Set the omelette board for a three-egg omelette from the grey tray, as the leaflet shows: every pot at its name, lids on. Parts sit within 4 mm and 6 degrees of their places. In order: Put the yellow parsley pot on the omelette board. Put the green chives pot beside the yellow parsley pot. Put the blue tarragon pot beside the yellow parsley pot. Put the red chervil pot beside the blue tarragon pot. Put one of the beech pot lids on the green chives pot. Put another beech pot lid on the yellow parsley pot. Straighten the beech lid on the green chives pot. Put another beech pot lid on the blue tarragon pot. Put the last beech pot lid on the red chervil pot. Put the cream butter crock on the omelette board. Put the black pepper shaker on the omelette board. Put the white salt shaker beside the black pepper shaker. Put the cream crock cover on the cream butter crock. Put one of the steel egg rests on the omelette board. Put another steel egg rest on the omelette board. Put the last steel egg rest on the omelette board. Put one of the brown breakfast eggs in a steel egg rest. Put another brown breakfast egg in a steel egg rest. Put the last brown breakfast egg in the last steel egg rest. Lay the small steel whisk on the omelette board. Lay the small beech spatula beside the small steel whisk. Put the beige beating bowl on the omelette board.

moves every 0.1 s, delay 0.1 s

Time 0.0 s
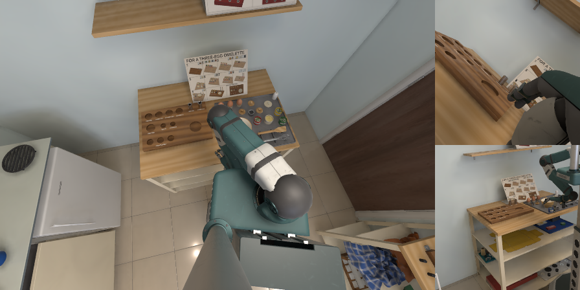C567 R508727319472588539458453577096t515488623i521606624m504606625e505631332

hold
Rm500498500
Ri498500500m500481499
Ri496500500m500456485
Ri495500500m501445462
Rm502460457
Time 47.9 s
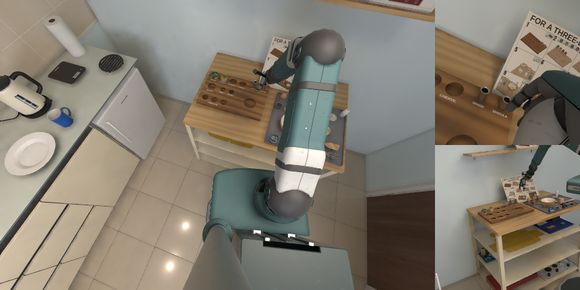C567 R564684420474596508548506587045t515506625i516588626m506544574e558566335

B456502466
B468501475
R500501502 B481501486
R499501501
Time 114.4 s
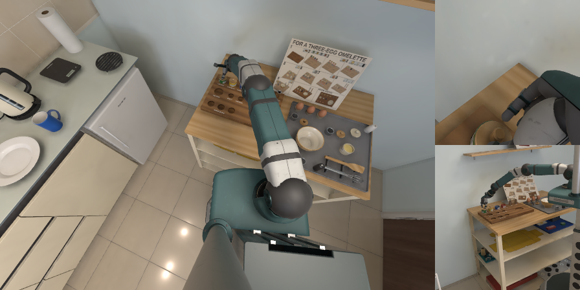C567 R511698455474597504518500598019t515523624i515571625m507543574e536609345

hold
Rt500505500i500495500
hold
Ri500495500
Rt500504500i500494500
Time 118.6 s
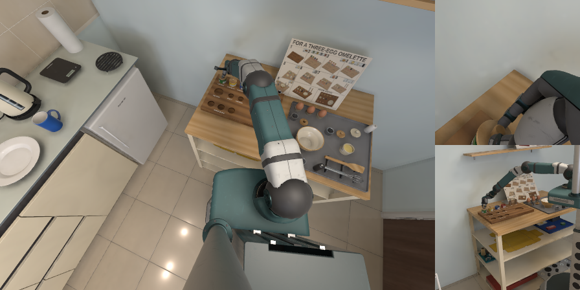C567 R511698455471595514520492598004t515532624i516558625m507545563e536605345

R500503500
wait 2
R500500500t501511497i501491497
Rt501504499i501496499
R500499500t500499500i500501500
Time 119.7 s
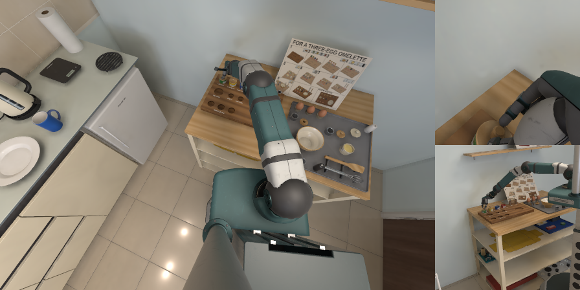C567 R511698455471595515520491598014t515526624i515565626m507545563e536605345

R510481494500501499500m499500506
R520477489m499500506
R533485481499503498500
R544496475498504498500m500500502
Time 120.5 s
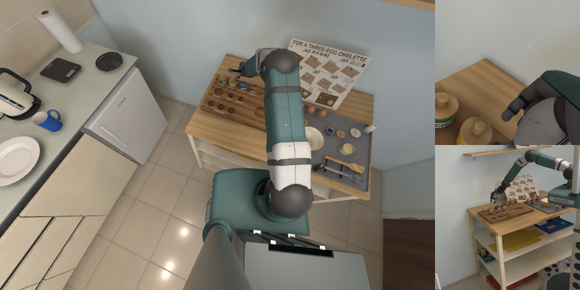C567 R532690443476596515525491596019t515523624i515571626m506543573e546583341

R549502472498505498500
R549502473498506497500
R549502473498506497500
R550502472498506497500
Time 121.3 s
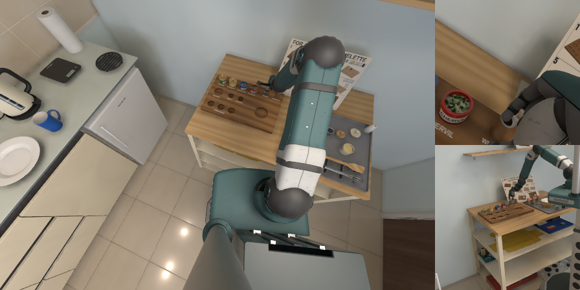C567 R574692420485598515541493591019t515523624i515571626m506543574e565571334

R550502472498507497500
R550502472498507498500
R550502472498507498500
R550502472497507498500
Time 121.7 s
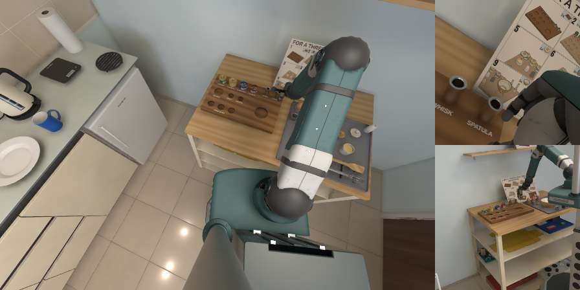C567 R597693407490599513551494586019t515523624i515571626m506543574e574568330

R550501472497507498500
R550501472498508498500
R550502472498508498500
R550502471498508498500
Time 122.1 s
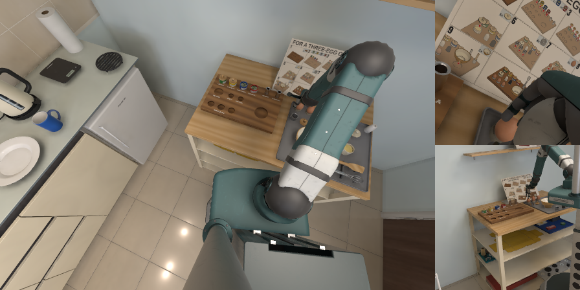C567 R615693396494599511559495581019t515523624i515571626m506543574e584568324

R550502471497508499500
R550501471497507499500
R551501471497507498500
R550502471498507499500
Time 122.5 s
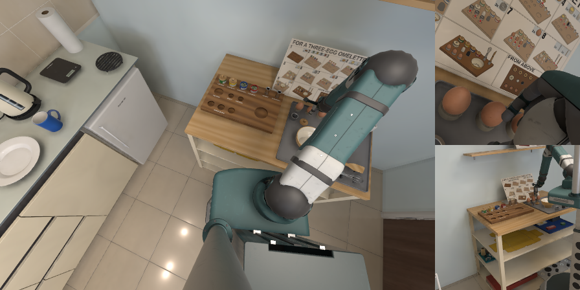C567 R639694383497600507569497572019t515523624i515571626m506543574e594569319

R550502472498507499500
R550502472497507499500
R550502471497507499500
R549502471498506499500
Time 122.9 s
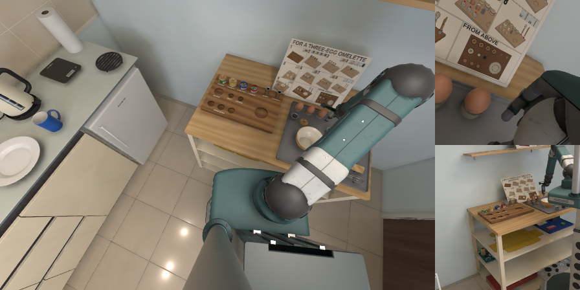C567 R660695372498600504576499565019t515523624i515571626m506543574e604572313

R545501473498506499500
R538501477498505499500
R529500483
R519500488499502499500
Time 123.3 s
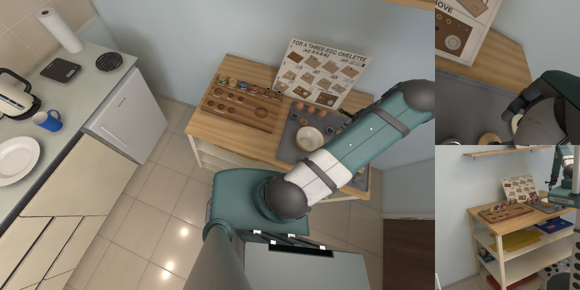C567 R678696361499600501581500558019t515523624i515571626m506543574e611576307

R510500494
hold
hold
hold
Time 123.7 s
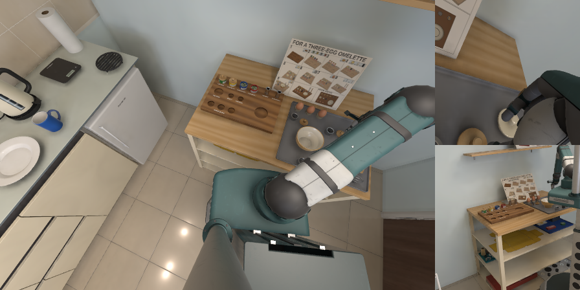C567 R684696358500600500582500557019t515523624i515571626m506543574e613578305

R500504499
R499510500
R499518500
R499523500
R500523500
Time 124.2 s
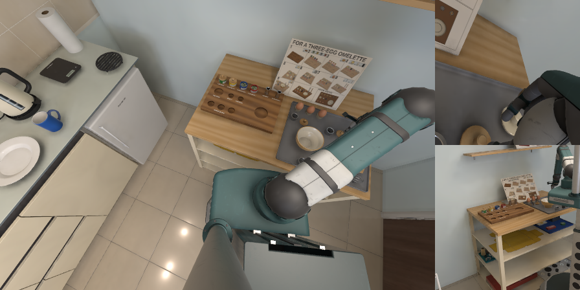C567 R684700358500600500582500557019t515523624i515571626m506543574e614581306

R500519500
R500514500
R499510500
R500504500
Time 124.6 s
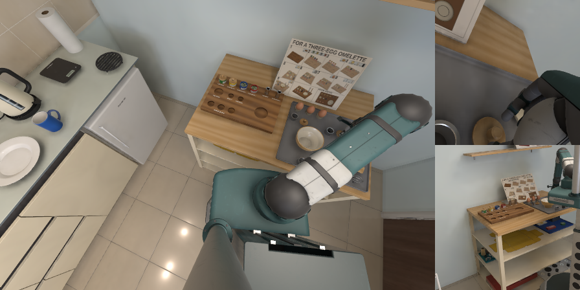C567 R683709358500600500582500557019t515523624i515571626m506543574e616587307

hold
R500500500
hold
Rt500505500i500494500
hold
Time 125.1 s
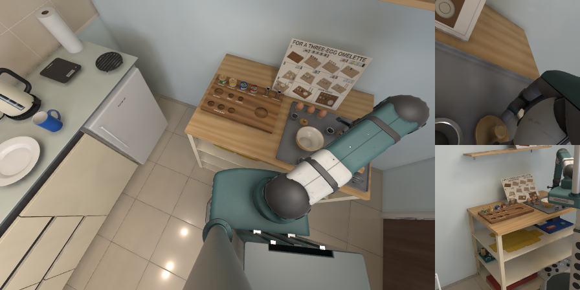C567 R683710358500600500582500557019t515523624i515571626m506543574e616588307

Ri500494500
Rt500504500i500494500
Ri500494500
Rt500504500i500493500
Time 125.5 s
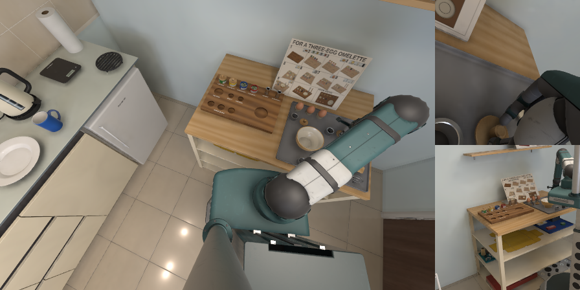C567 R683710358500600500582500557009t515529624i516563626m506543574e616588307

Rt500504500i501493500
Rt500504500i501493500
Rt500504499i501494498
Rt501509497i502490495m500500497
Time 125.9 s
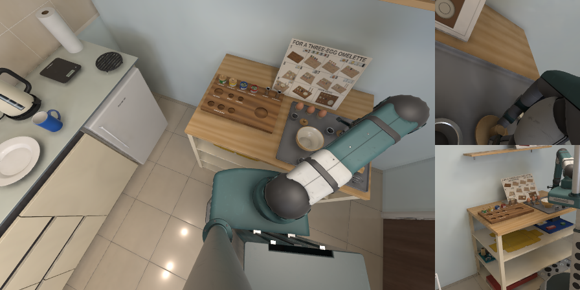C567 R684710358500600500582500557005t515530625i516558627m506543574e616588307

Rt501514496i502487494
Ri502488495m500500497
Rt501514496i502487496m500500497
Rm500500497
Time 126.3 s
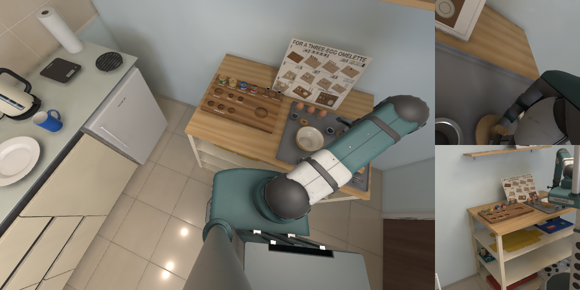C567 R683710358500600500582500557004t515531624i516557625m506544571e616588307

Rm500500497
R500499500
R500493500i502486495m500500497
R499486500
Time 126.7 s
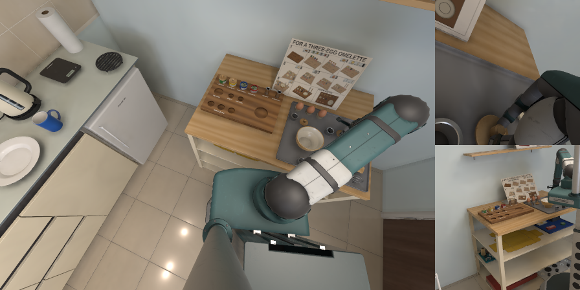C567 R683710358500600500582500557004t515532624i516557626m506544568e616588307

R494476504500499500500m500500497
R486471509500497500500
R473476517500495500500t502513496m500501498
R461484523500493500500
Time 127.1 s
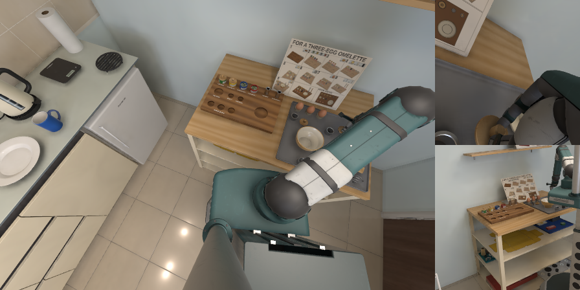C567 R679699361501600500581499559004t515531624i517557626m506544564e613581307

R456489527499491500500
R455490529499491500500
R454490529500491501500
R454490529500491501500
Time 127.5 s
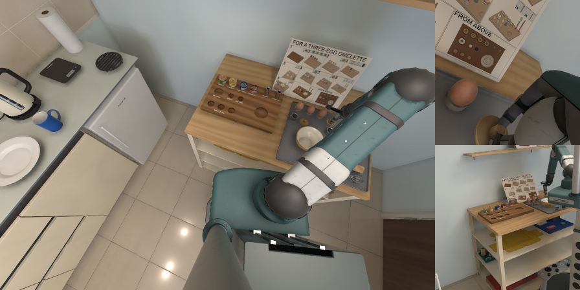C567 R661695372501600500572500569004t516532624i517557626m506545564e605572312

R454489529500490500500
R453489529500490500500
R453490529500491501500
R453490529500491501500
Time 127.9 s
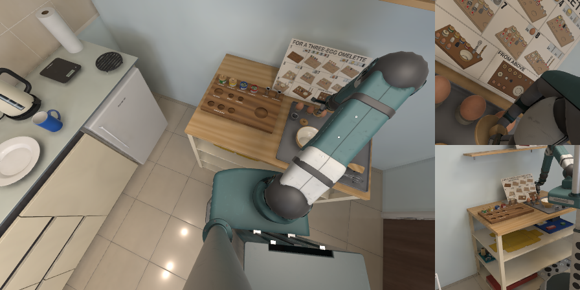C567 R642690383501600500562499579004t516532624i517557626m506545564e595567317

R454491529500490500500
R453491529500490500500
R453491529500490501500
R453492529500490501500
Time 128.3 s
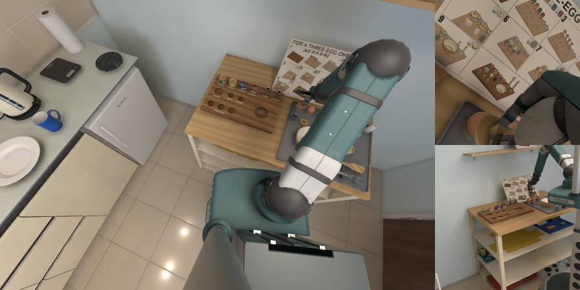C567 R622686395500600500550500587004t516532624i517557626m506545564e585564321

R453494529500490500500
R453496529500490500500
R452498529500490500500
R452499529500491501500
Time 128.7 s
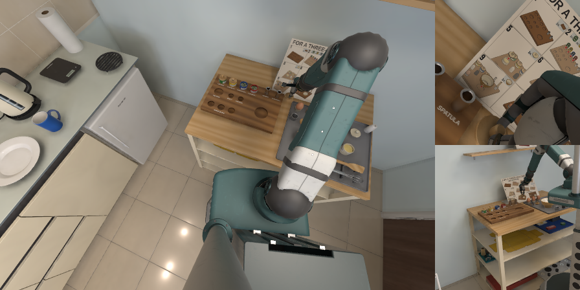C567 R603684407501600500536500593004t516532624i517557626m506545564e576563326

R453501529500491501500
R452503529500491500500
R453504529501491500500
R453505528501491500500
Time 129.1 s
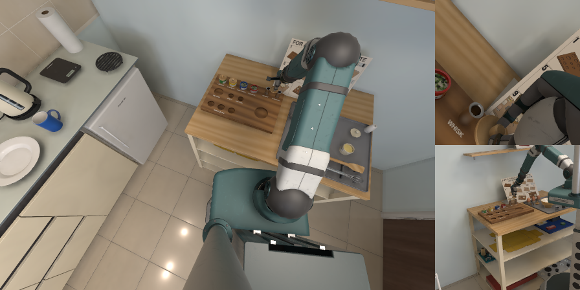C567 R583684419500600499523501597004t516532624i517557626m506545564e567567331

R453506528500491500500
R453509527500492500500
R453511528501492501500
R455512527501493500500
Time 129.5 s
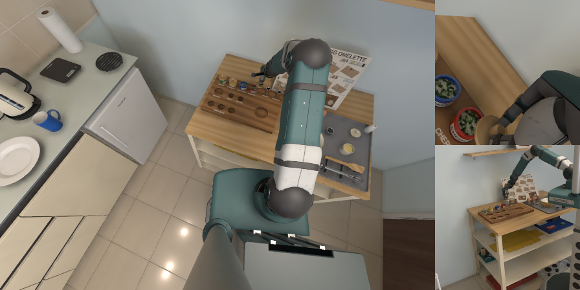C567 R564688431500600499510501599004t516532624i517557626m506545564e558574337

R460511524500493500500
R466510520500495500500
R474508515501496500500
R482506509
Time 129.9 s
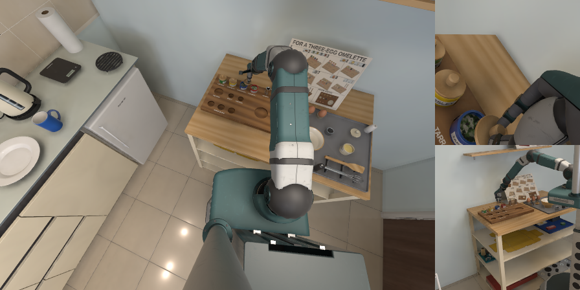C567 R548692440500600499501501600004t516532624i517557626m506545564e551585342

R491502504501499500500
R497500501
hold
hold
R500501500
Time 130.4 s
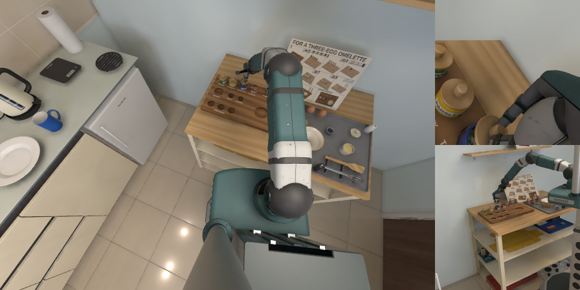C567 R545693442500600500499500600004t516532624i517557626m506545564e549588343

R500503501t503513496i502487495m500500499
R500505501
R500506500
R500506500
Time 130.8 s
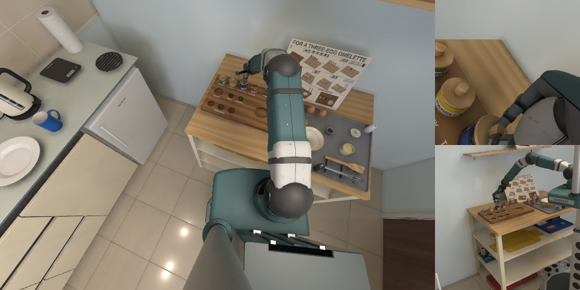C567 R545695443500600500500500600004t517532624i517557626m506545563e549589343

R501506500
R501506500
R500506500
R500506500
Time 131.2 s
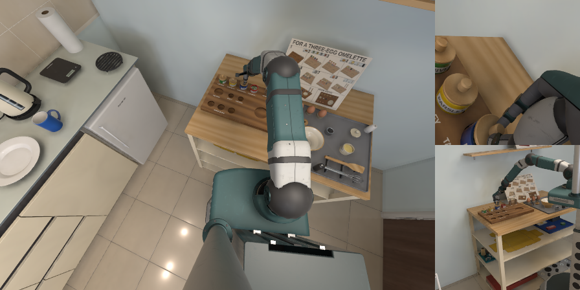C567 R545698443500600500500500600004t517532624i517557626m506545563e549591344

R500505500
R500503500
hold
hold
Rt500511497i501488496
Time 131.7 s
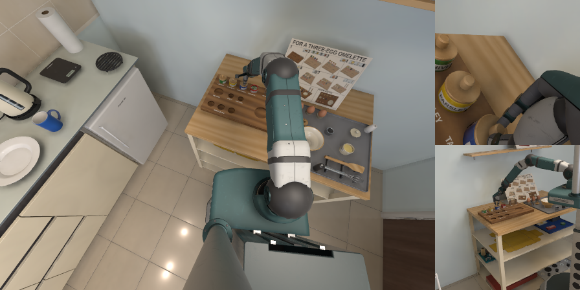C567 R545699443500600500500500600004t517532624i516557626m506545563e549593344

Rt500505499i500495498
R500500500t500499500i500501500
R500499500t500497500i500502500
Rt500496500i500504500
R500498500t500489500i500514499m500500502
R500493500t499492500i499512499m500499507
R502488499t499497500i499508500m500499505
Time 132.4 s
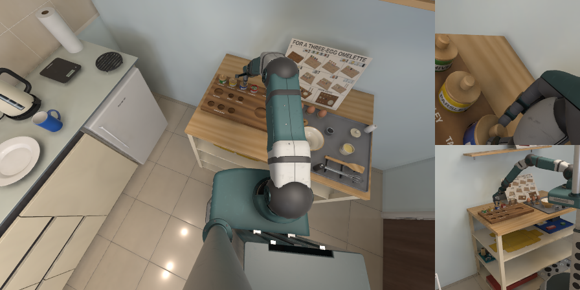C567 R545699442500600500500500600010t517528624i516561626m506545563e549592344

R508481494500501500500t499501500i499502500m500500506
R517478487500503500500m500500506
R529485479500505500500t499501500i500499500m500500502
R539496472500507500500m500500502
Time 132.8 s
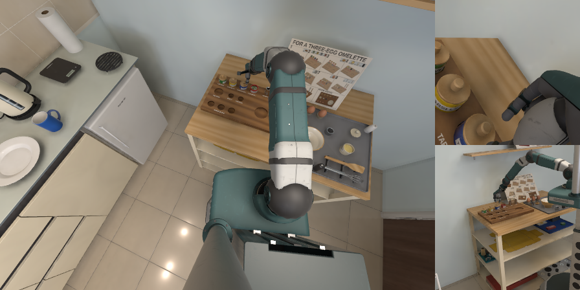C567 R548692440500600500501500600020t516523624i515571625m506544571e550584342

R543502469499507500500m500500502
R545503468499508500500m500500502
R545503467499508500500
R545504467500508500500m500500501
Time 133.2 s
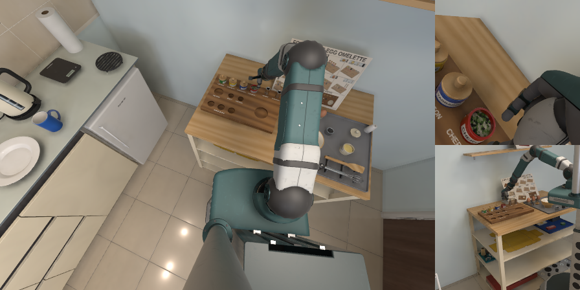C567 R563691429500600500510500599019t515523624i515571625m506544573e558575337

R545504468500509500500
R546503468499509500500
R546503468499509500500
R545503468500509500500
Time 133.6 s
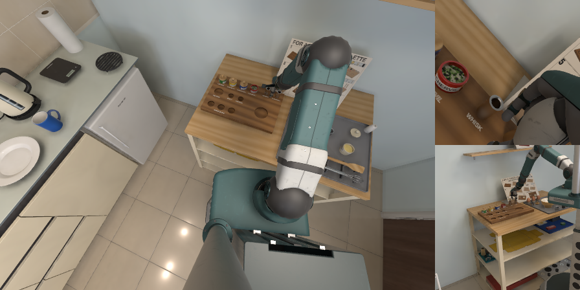C567 R582692415500600501523500597019t515523624i515571625m506543574e567570333

R545503468500510500500
R546503467499510500500
R546503467499510500500
R546503467500510500500
